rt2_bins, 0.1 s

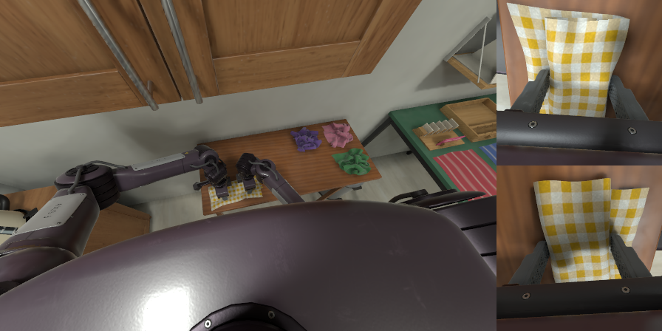R 392 -64 779, 0 0 -100, -100 -6 0, 72. L 381 52 778, 0 -1 -100, 100 6 0, 69. Base. Head -12 63. Camera 117 -12 1529, 44 -9 -89, -20 -98 0

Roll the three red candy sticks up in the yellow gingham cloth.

0 128 128 128 128 129 128 87 128 128 128 129 128 128 96 128 128 128 128 128
